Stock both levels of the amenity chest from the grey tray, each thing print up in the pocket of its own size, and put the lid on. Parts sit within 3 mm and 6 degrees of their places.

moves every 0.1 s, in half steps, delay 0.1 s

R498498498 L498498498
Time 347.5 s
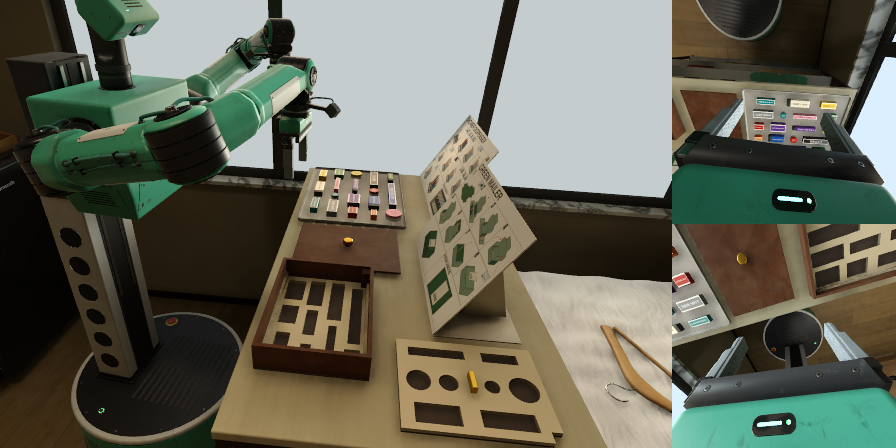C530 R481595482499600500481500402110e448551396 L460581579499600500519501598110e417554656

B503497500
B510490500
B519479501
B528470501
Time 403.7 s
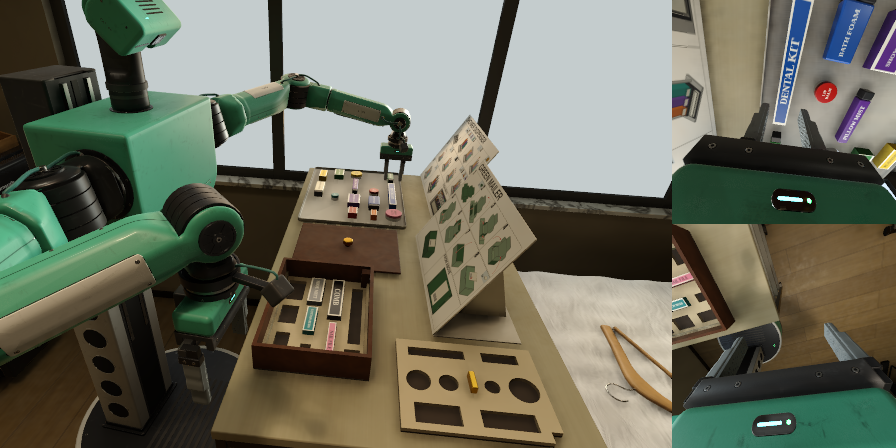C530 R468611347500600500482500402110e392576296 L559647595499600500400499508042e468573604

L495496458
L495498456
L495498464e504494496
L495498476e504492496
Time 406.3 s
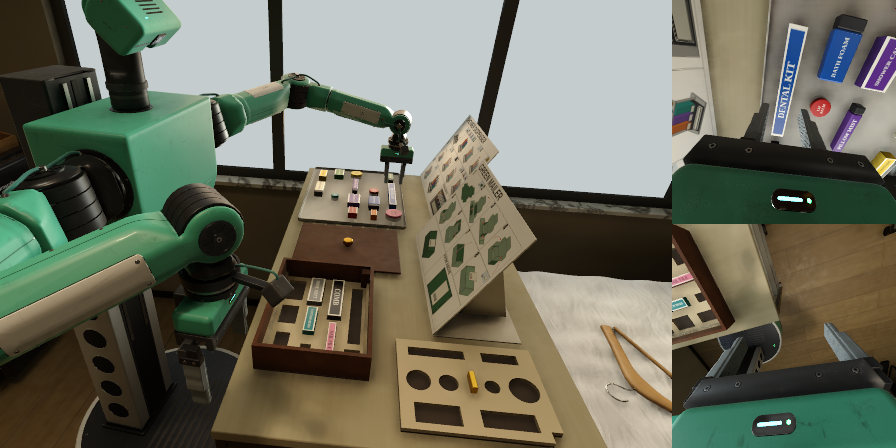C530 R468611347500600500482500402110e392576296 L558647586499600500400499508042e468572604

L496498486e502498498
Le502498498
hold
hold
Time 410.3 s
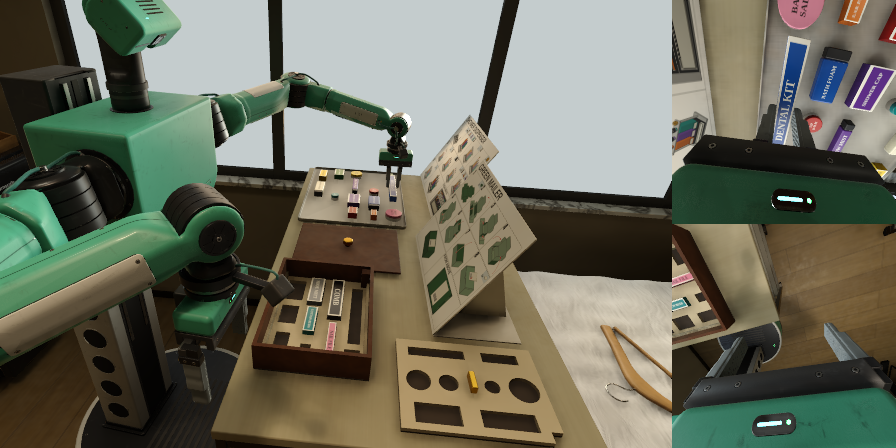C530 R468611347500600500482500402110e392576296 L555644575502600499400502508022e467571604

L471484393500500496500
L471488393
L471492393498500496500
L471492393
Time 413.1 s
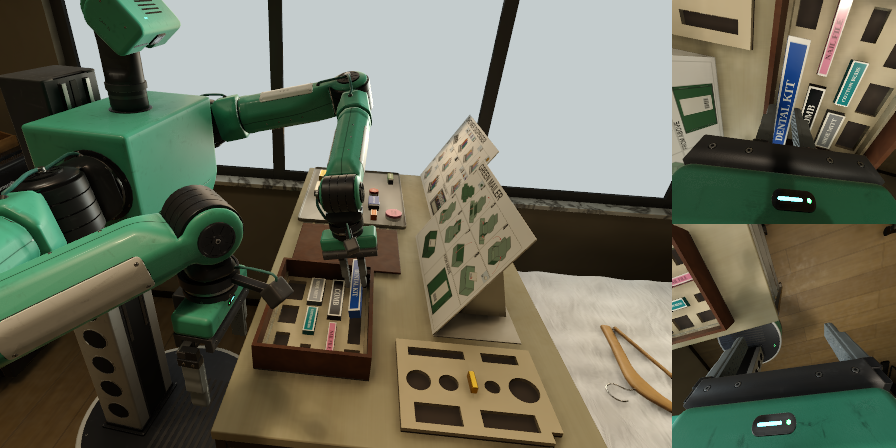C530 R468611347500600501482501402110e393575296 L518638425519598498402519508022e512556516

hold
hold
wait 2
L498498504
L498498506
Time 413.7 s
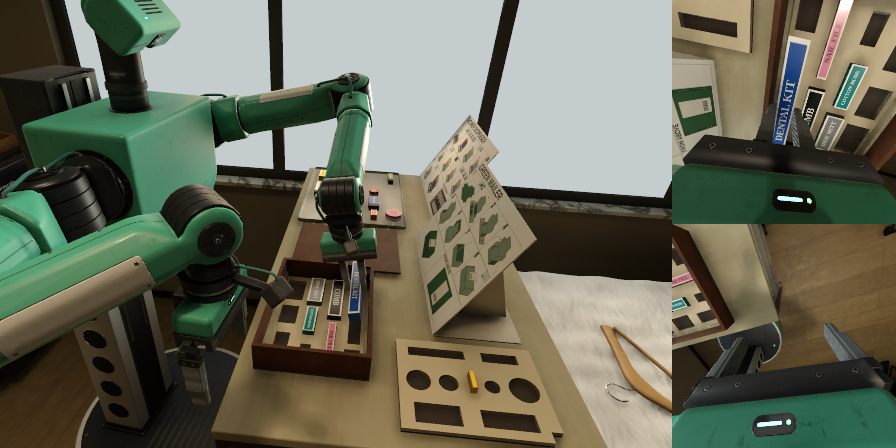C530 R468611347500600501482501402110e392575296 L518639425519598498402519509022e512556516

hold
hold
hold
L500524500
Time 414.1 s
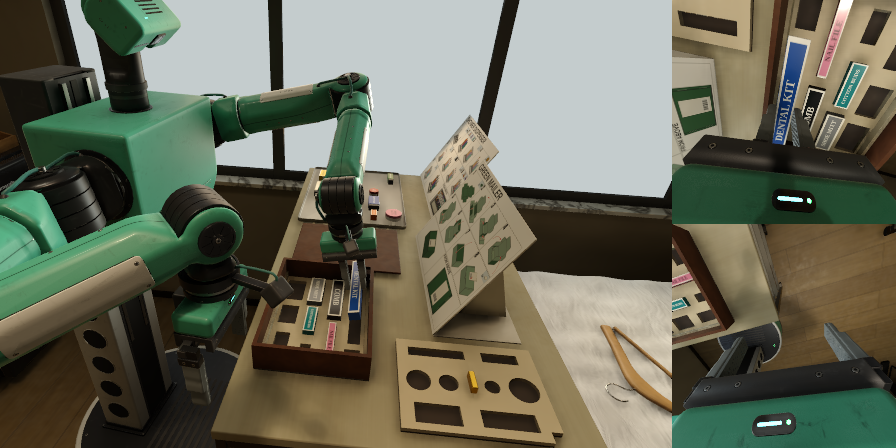C530 R468611347500600501482501402110e392575296 L518639426519598498402519509022e512556516

L502552500500500502500
L500564500
L500558502
L498544502498500500500
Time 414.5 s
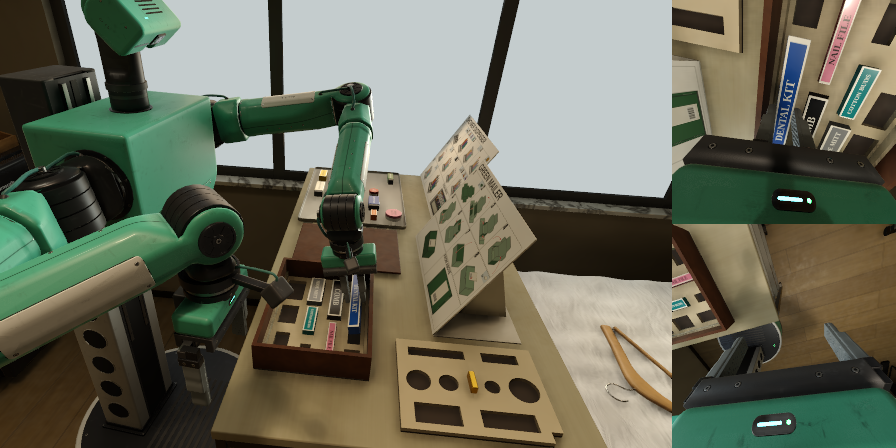C530 R468611347500600501482501402110e392576296 L518649425518598498402518509022e514562515

L498530502
L498518504
L500514504
L500506502
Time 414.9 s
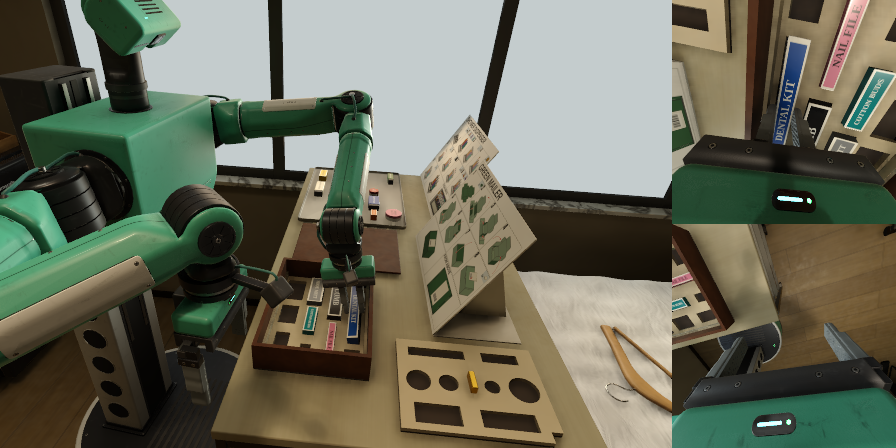C530 R468611347500600501482501402110e392575296 L518656426518598497402518508022e514567514

hold
hold
L496498502500500500510
L496498502500500500505
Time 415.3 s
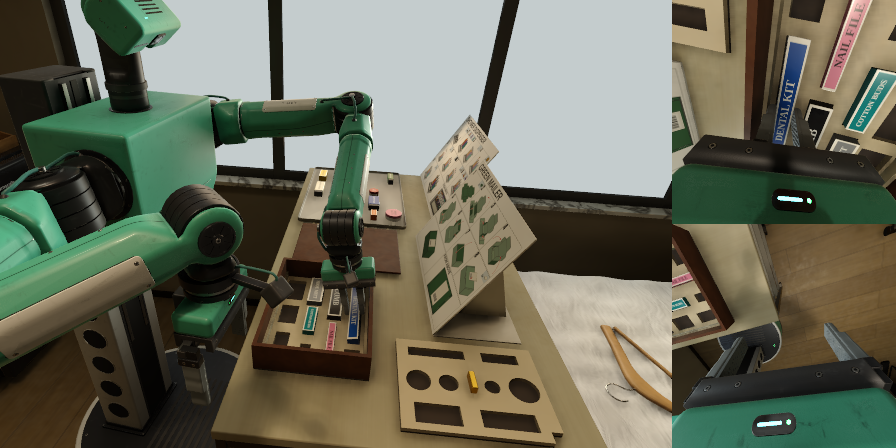C530 R468611347500600501482501402110e392575296 L518656425517598497402517509032e514567514

L500498502
hold
hold
hold
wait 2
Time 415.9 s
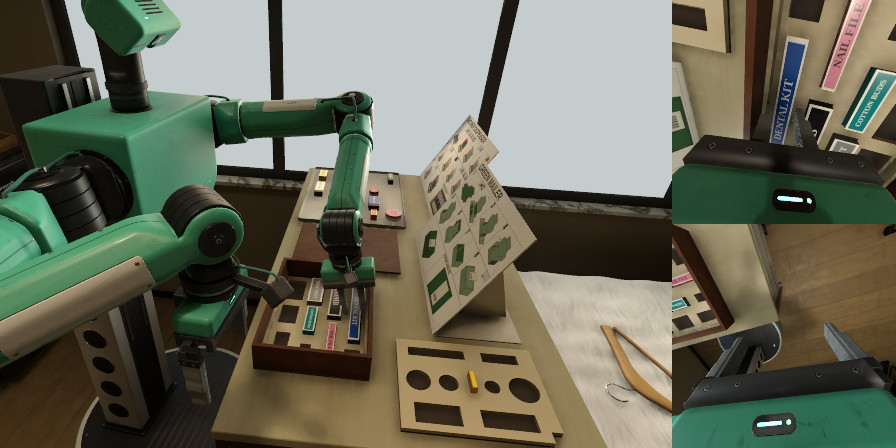C530 R468611347500600501482501402110e392575296 L518656425518598497402518508027e514567514

L492476502
L488452506e496470508
L488428516500498500500e492452518
L489422532500492500500
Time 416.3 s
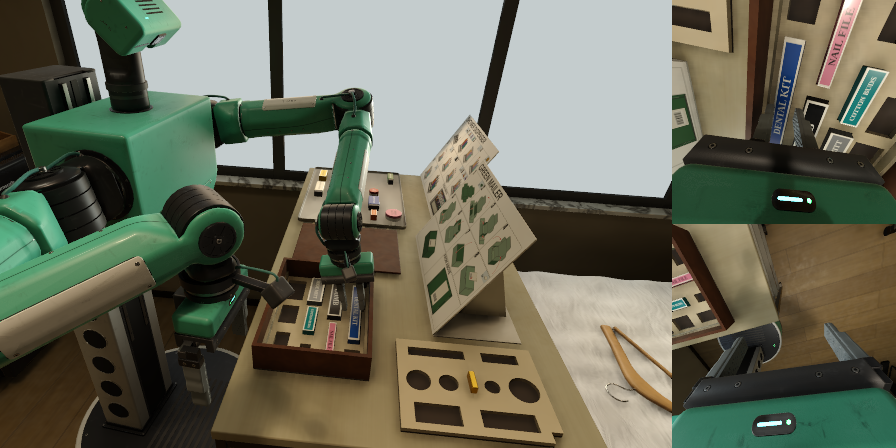C530 R468611347500600501482501402110e392575296 L517652426518598497402518508027e514564515

L493442562500480502500
L500470592500470504500
L504488606500464506500
L503496606498464504535
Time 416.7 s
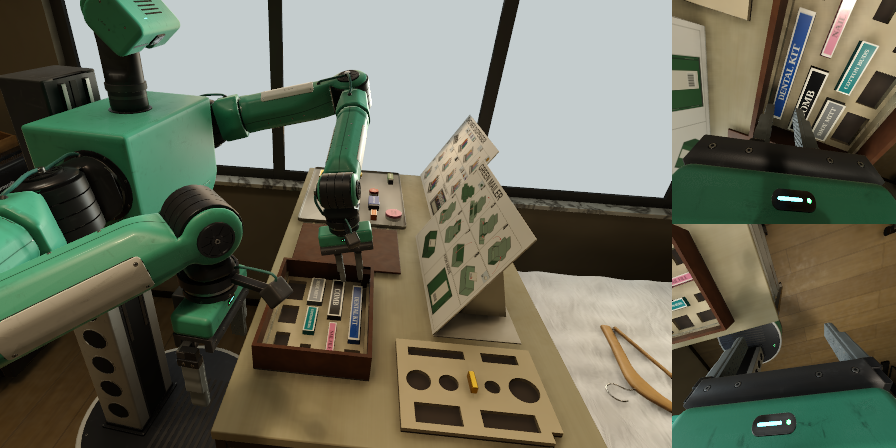C530 R468611347500600501482501402110e393576296 L516640441516599500402516492027e511555532

L502500604498464504500e482498590
L502500604500464504500e476494591
L502500604500464504500
L501502606500462504500
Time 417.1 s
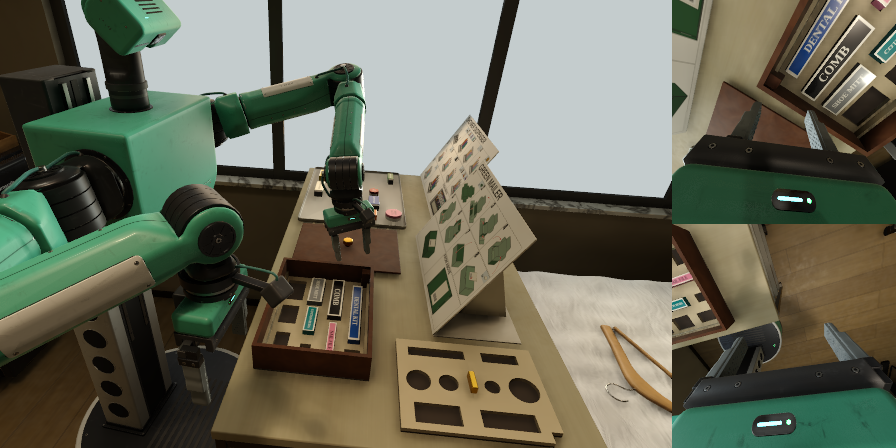C530 R468612347500600501482501402110e392576296 L517640463513599503407513466062e506555552

L503502606498462504500
L503504606498464504500e456510591
L502504604498464504500e452510587
L502502602498464504500e448514583
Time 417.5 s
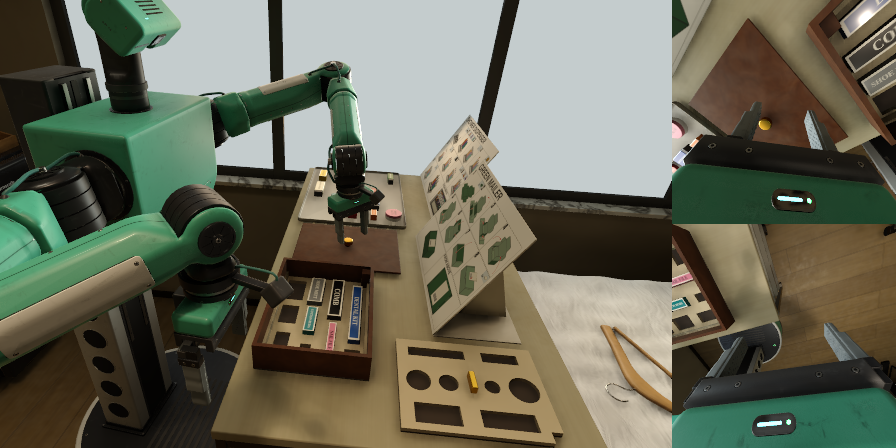C530 R468611347500600501482501402110e392576296 L518640485509600505419510442062e497557573

L502502602498464504500e442516583
L502504604498464502500e436520582
L500504604498464502500e432522578
L500502602496464502500e430524570
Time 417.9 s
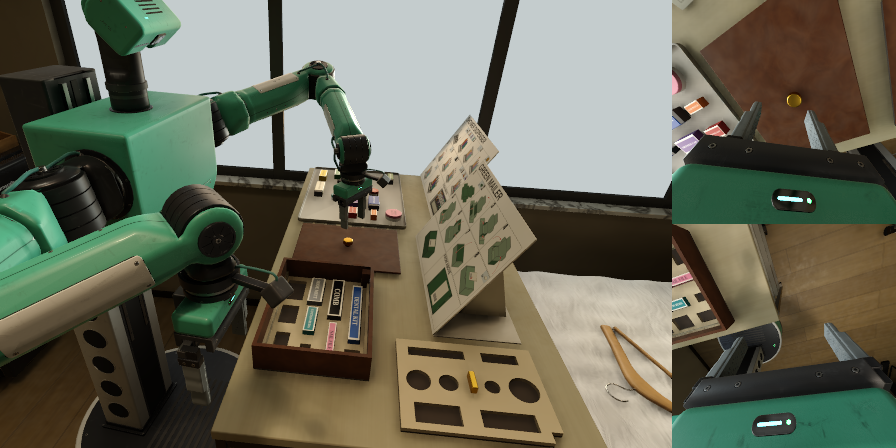C530 R468611347500600501482501402110e392576296 L519641507505600505438507422062e483561591

L502502602496464502500
L504504602498464502500
L504506602498464502500
L502508598496464502500
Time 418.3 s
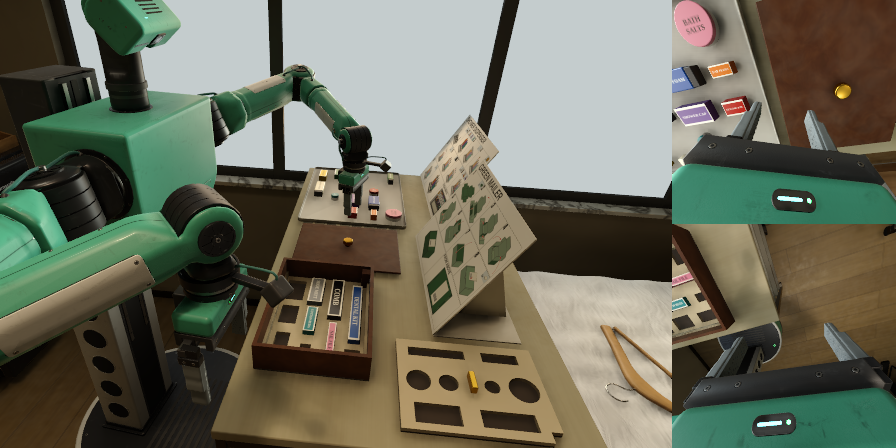C530 R468611347500600501482501402110e392576296 L520642526502600503458504409062e470566602

L502510588496464502500
L502512574496466502500
L501516550498474500500
L501516528500482500500
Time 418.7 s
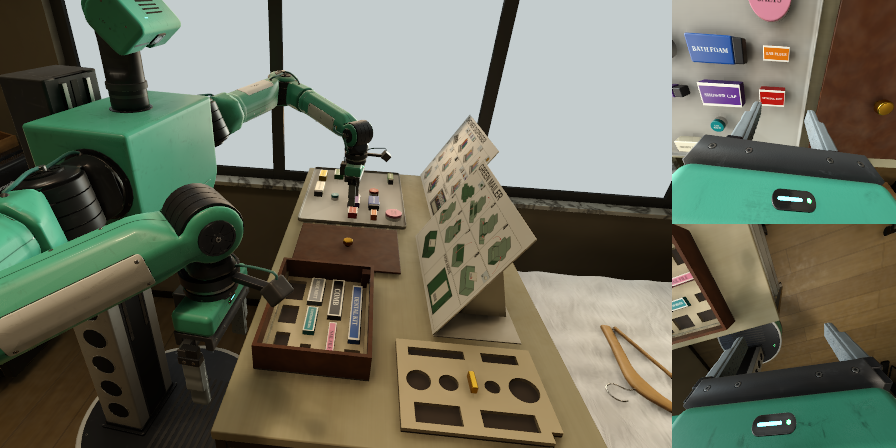C530 R468611347500600500482500402110e392576296 L521645547500600500486500401062e454574611

L500508512500490500500
hold
L498498500
hold
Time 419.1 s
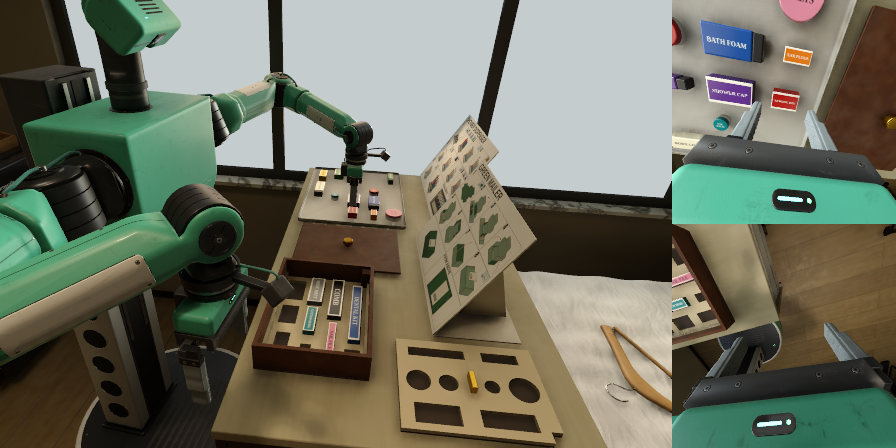C530 R468611347500600500482500402110e393576296 L521647549500600500492500400062e453574612

hold
hold
L498498498
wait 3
L498512500
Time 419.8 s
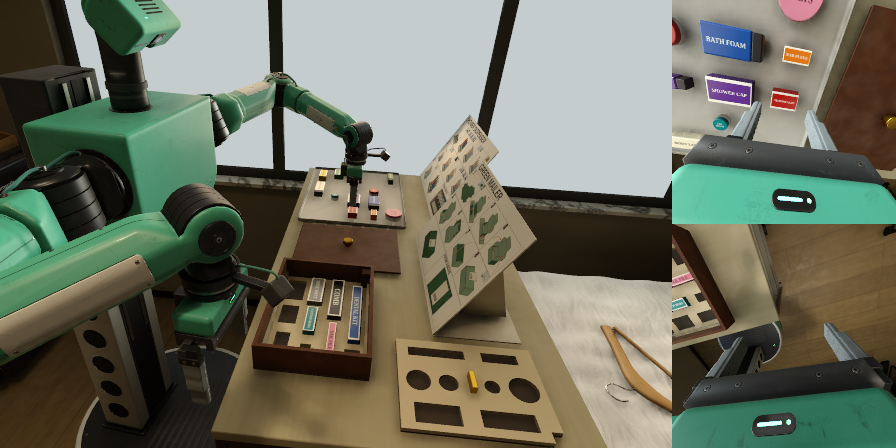C530 R468611347500600500482500402110e392576296 L521647549500600500492500400062e454574611

L500526500e512494494
L500532500
L500530500500500500500
L496530500
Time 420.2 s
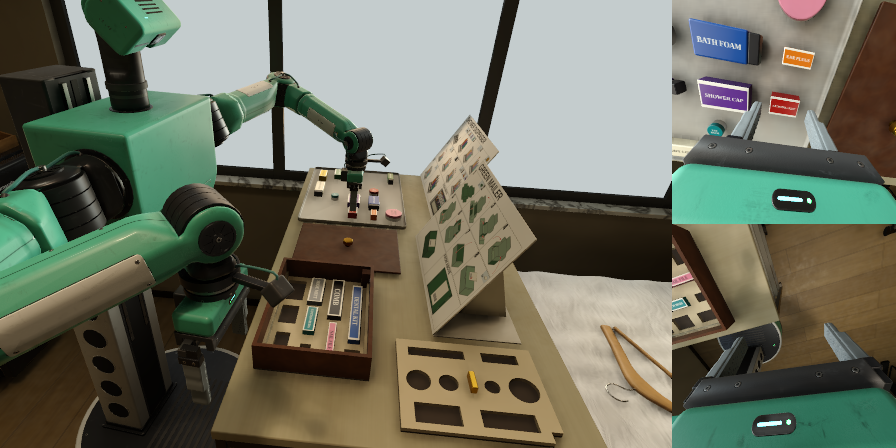C530 R468611347500600500482500402110e392575296 L521652549500600500492500400062e455574611

L498528500e508512498
L498516500e506514498
Le504506498
hold
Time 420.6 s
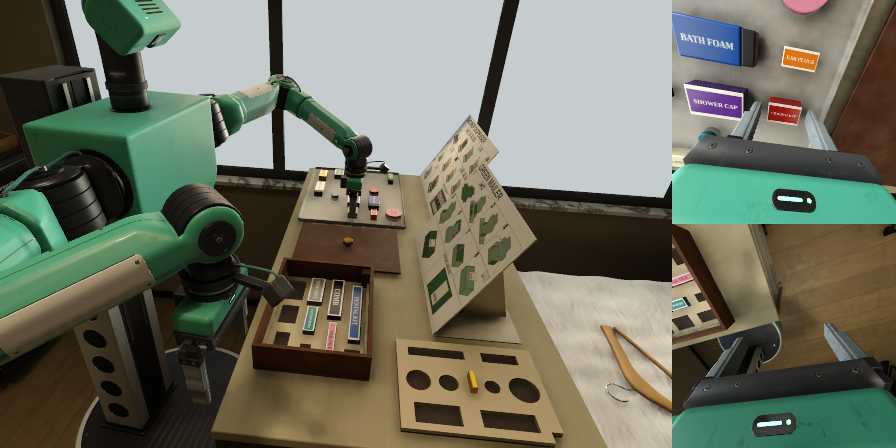C530 R468611347500600500482500402110e392575296 L521657549499600500492500400062e456576610

L498498500500500500476
L498500500
hold
hold
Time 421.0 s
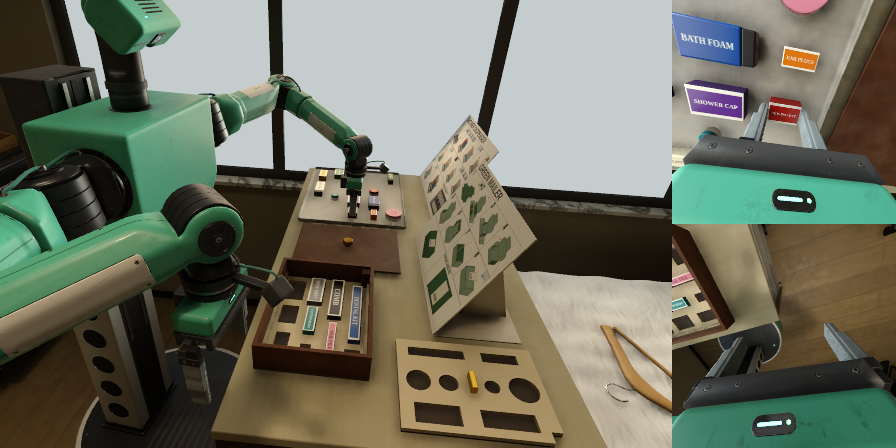C530 R468611347500600500482500402110e392575296 L521657549499600500492500400042e456576610

hold
L498500500500500500495
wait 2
L498474500
L498448494
L497432466498500500500
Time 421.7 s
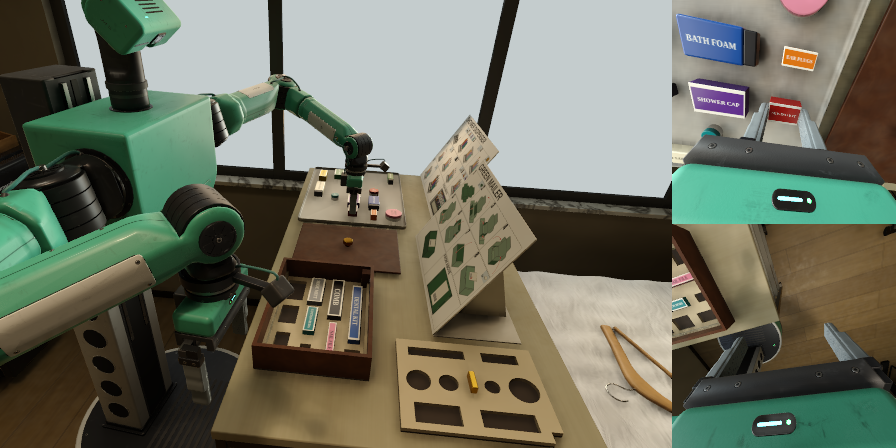C530 R468611347500600500482500402110e392575296 L521652549499600500492500400042e455575611

L494432434
L496446406498500500500
L495466392e571468460
L493482388496500500500e577466450
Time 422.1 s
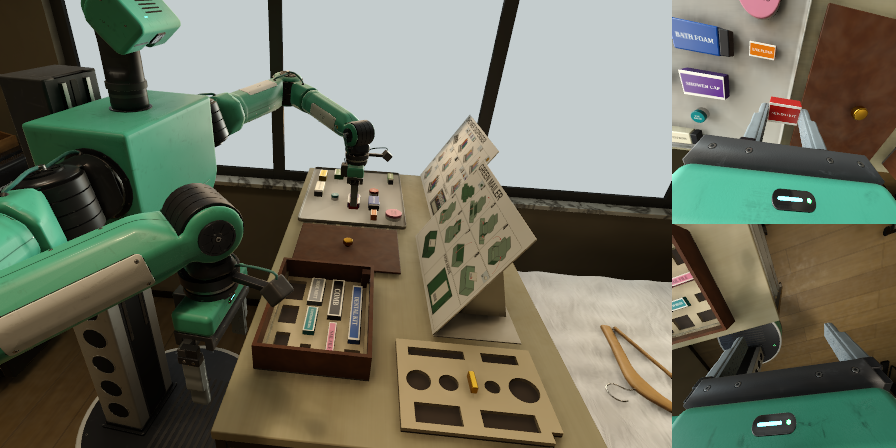C530 R468611347500600500482500402110e392575296 L521641531499600499492499400042e466570605

L493488386e579470444
L493492386496500500500e580476436
L495492386496500500500e580476428
L495494388496500500500e576476422
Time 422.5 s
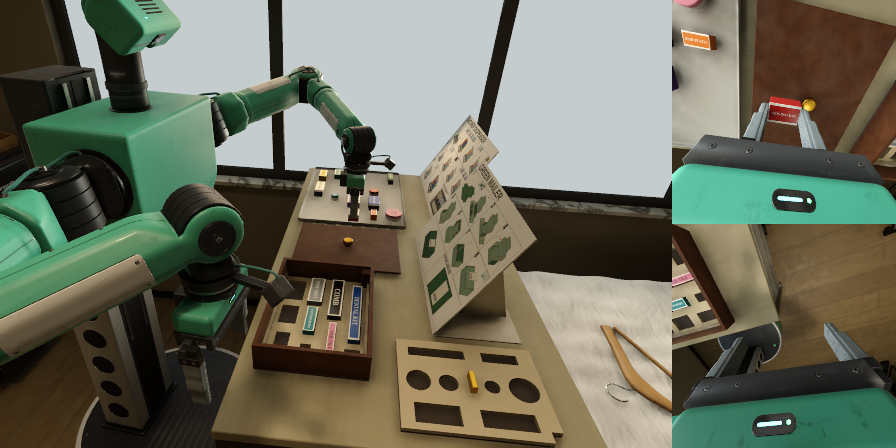C530 R468611347500600500482500402110e392575296 L519639506499600496492496400042e483564591

L495494386496500498500
L493494386496502498500
L493492388494502500500
L493492388e558490407
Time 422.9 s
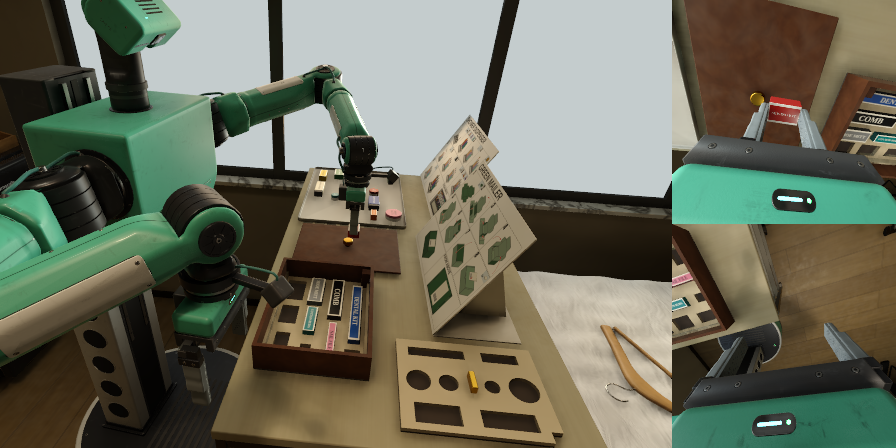C530 R468611347500600500482500402110e392576296 L518638481499600494491494401042e497561573

L495494388496500500500e552486403
L495492386
L495492388496500500500
L495494388
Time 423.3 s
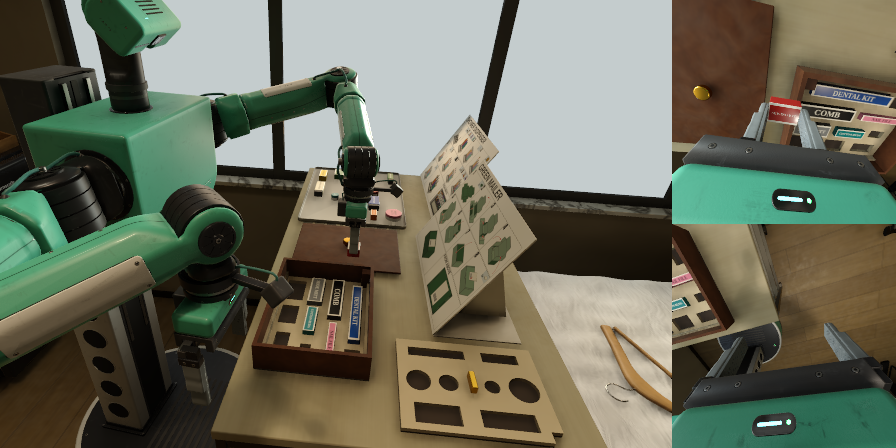C530 R468611347500600501482500402110e392576296 L518637456499600492491492401042e508559551

L495494390494500498500
L493494388
L493492388496500500500e516498396
L493494388496500500500
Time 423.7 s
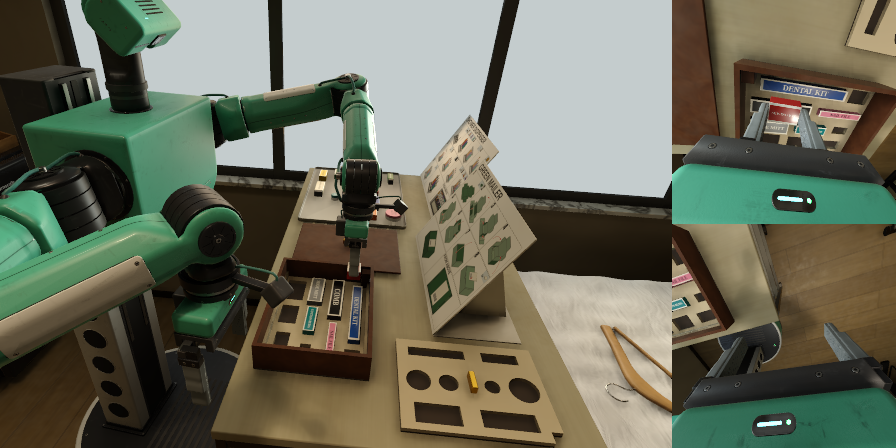C530 R468611347500600500482500402110e392576296 L517636435499599490491490401042e512560535

L495492388
L495496390496500498500
L495498390494500500500
L496502402
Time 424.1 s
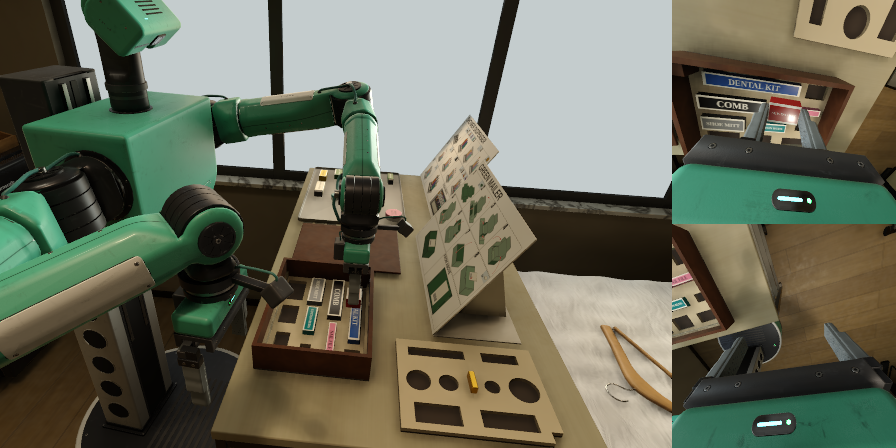C530 R468611347500600501482500402110e393576296 L516636408498599487491487401042e513561506

L496504418496500498500
L497510444496500498500
L497512468
L500508488
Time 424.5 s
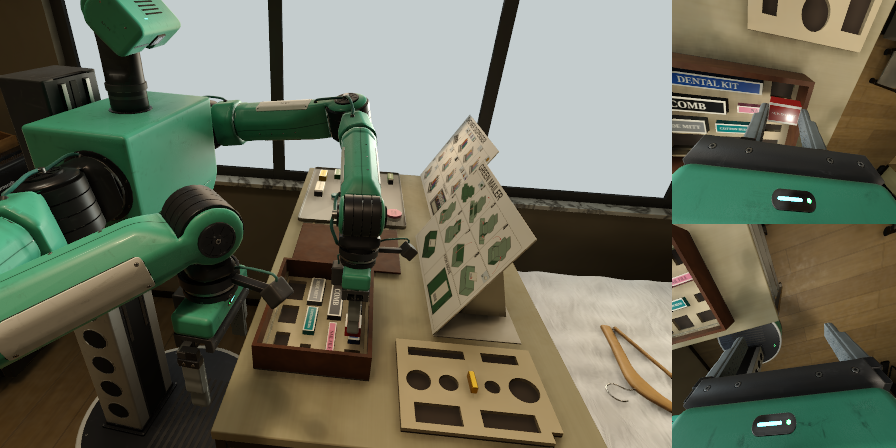C530 R468611347500600501482501402110e393576296 L515638394498599485491485401042e511565494

hold
hold
hold
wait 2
L498498506
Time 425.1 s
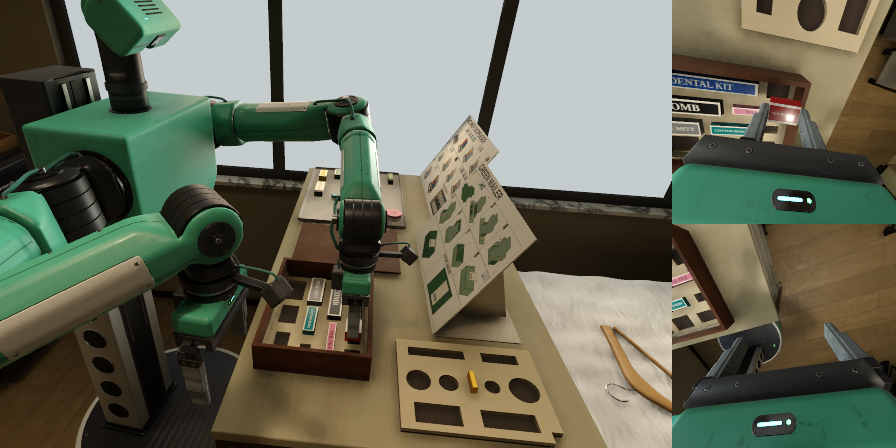C530 R468611347500600501482501402110e393576296 L515638393498599485491485402042e511565494

hold
hold
hold
L500524502498500502500
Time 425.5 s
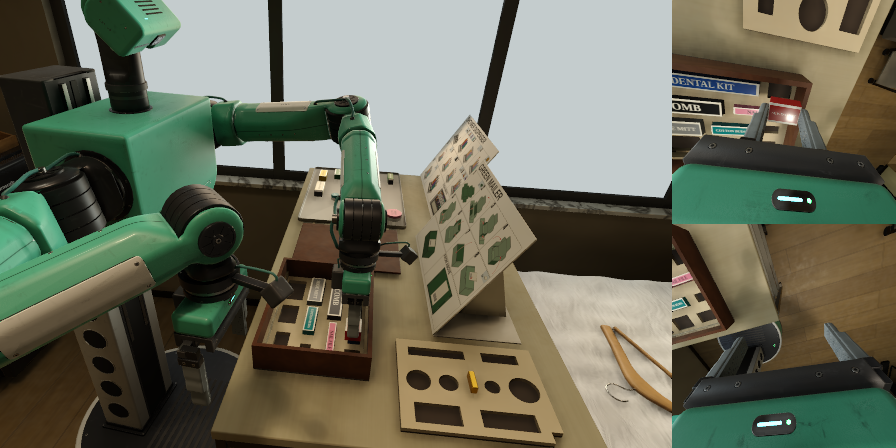C530 R468611347500600501482501402110e393576296 L515638394498599485491485402042e511565494

L500552502
L500564502
L500558502
L498546502
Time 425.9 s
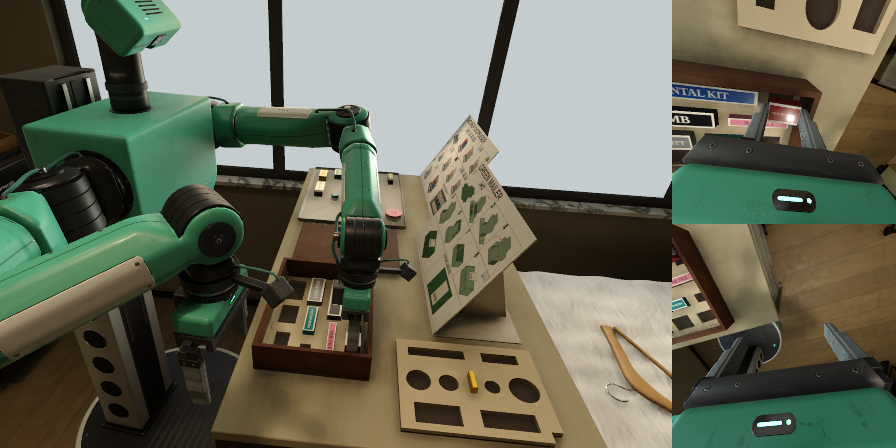C530 R468611347500600501482501402110e393576296 L515651394497599484492484402042e512572493

L498530502
L498518502
L500512502
L500506502
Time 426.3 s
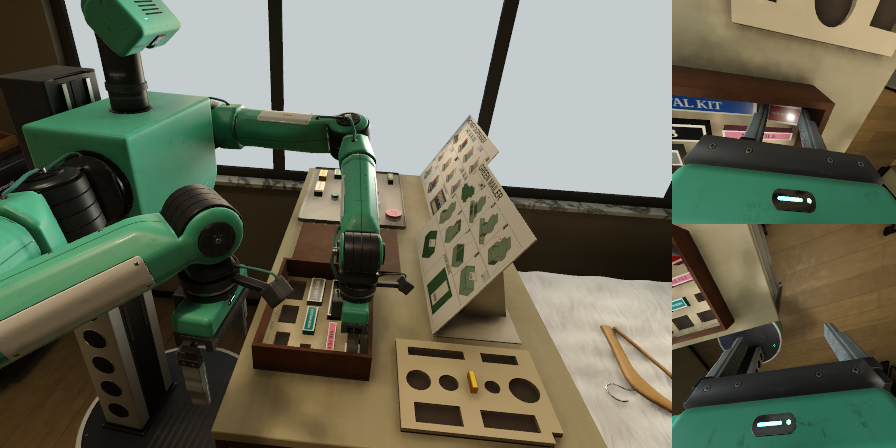C530 R468611347500600501482501402110e393576296 L515656394498599484492484402042e512575493

hold
hold
L498498504498500500510
L498498504498500500505
hold
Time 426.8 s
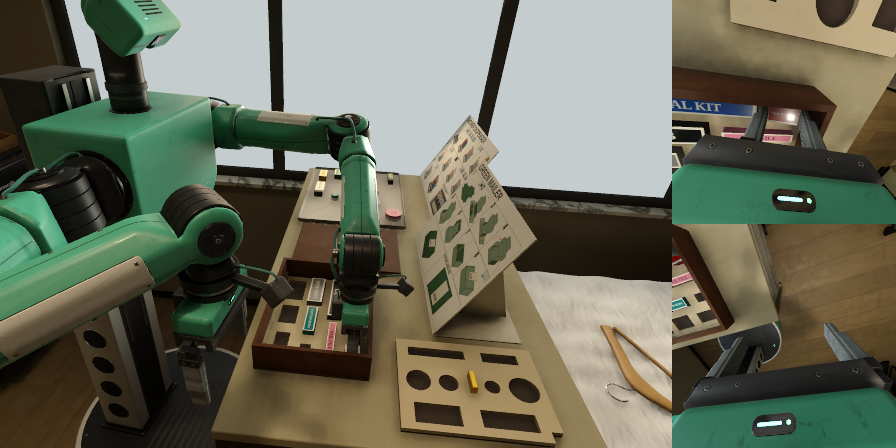C530 R468611347500600501482501402110e393576296 L515656394497599484492484402042e512576493

hold
hold
L498498504
hold
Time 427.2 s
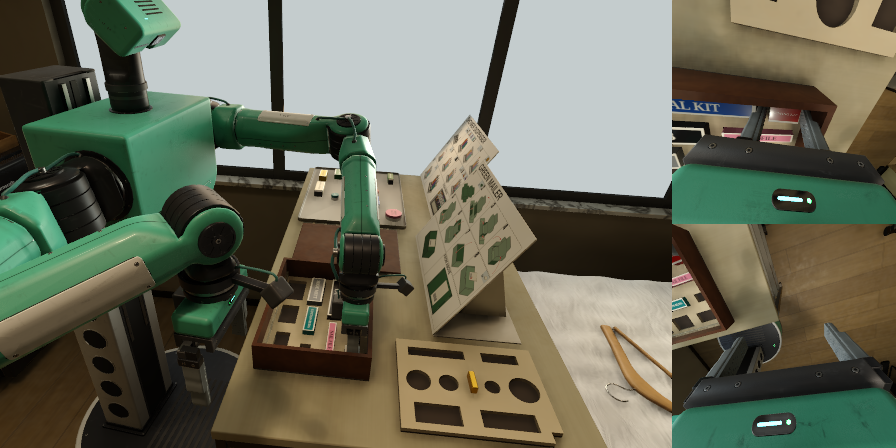C530 R468611347500600501482501402110e393576296 L515656394497599483492483402047e512576493

hold
hold
L498474508
L500446516
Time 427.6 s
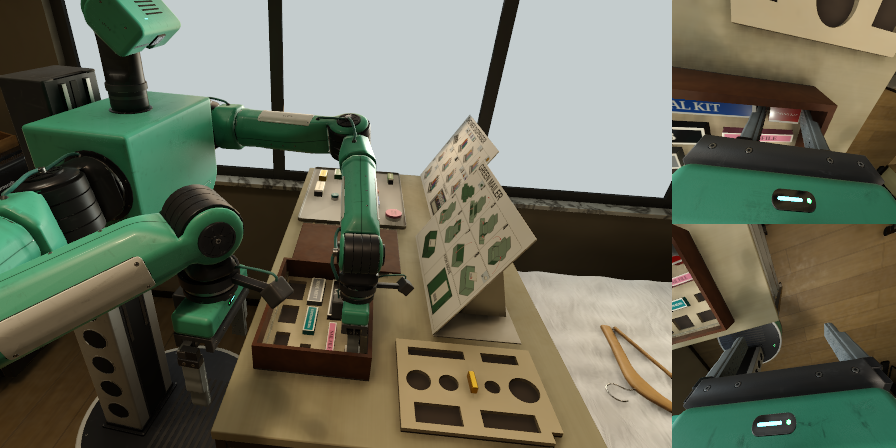C530 R468612347500600501482501402110e393576296 L515655394497599484492483402047e512575494

L503426534
L505424554502500500500
L510446582e508458570
L512472604504500500500
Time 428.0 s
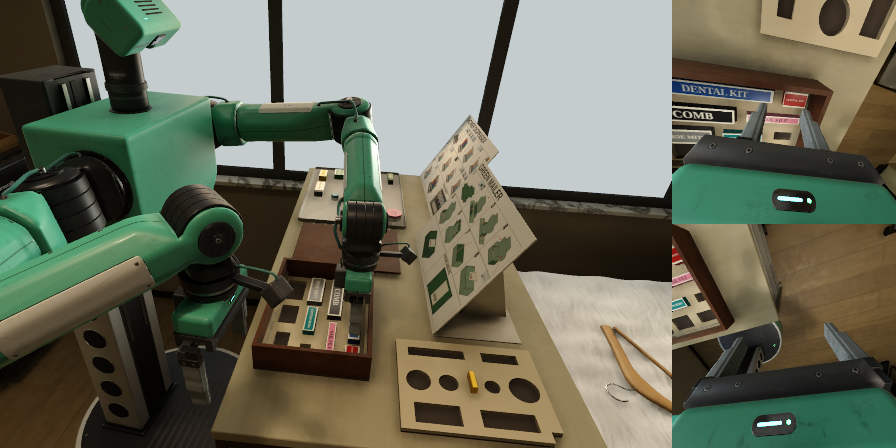C530 R468611347500600501482501402110e393575296 L517641405498599484491484402047e513565505

L515490614504500500500
L515498616504500500509
L517500616504500500500
L515502616504500500500
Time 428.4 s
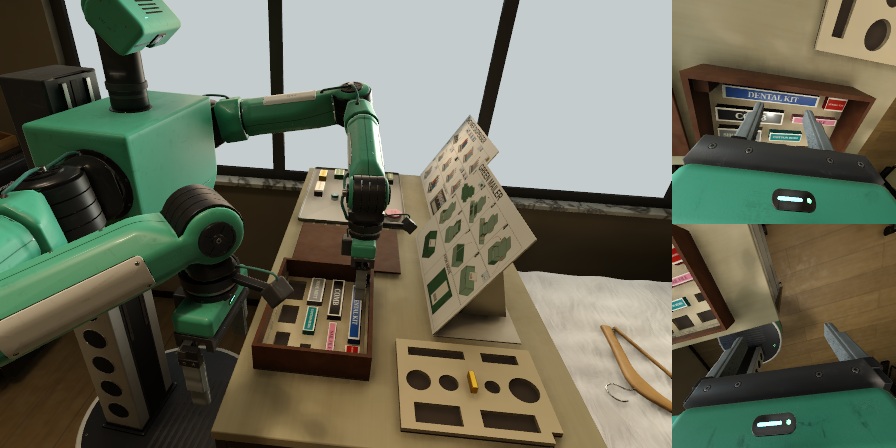C530 R468611347500600501482501402110e392575296 L521640429499599487491487401056e513562527

L515502616504500500500
L515502614504500500500
L515502616504500500500e474498595
L515502614504500500500e470498591
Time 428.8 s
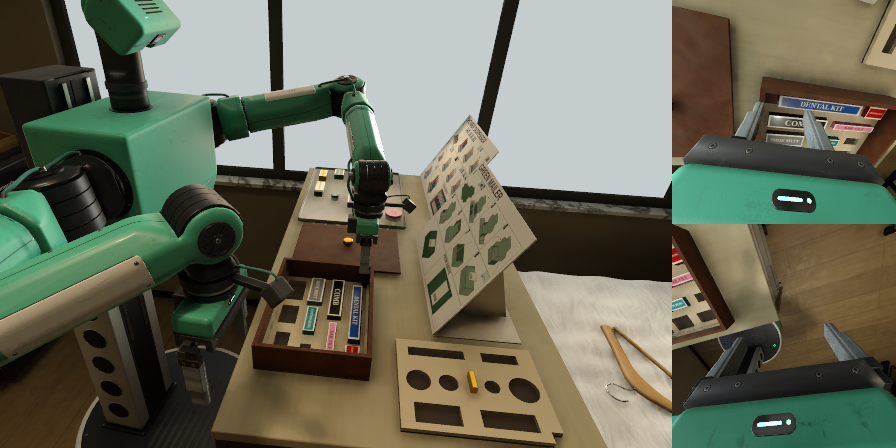C530 R468611347500600501482501402110e392575296 L524640454499599489491489401056e509562549

L515502614504500500500e466504589
L515502614504500500500e462504585
L515504616504500500500
L515502616504498500500
